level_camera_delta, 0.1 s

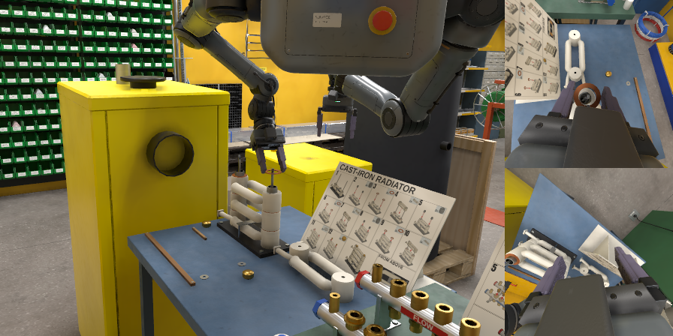R 279 260 1448, 0 100 0, 98 0 -18, 94. L 71 339 1289, 19 74 -65, -96 0 -28, 51. Base. Camera 608, 1 26 97, 100 -3 0

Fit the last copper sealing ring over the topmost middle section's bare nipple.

R500500500 L500532500500500500494 B500500500
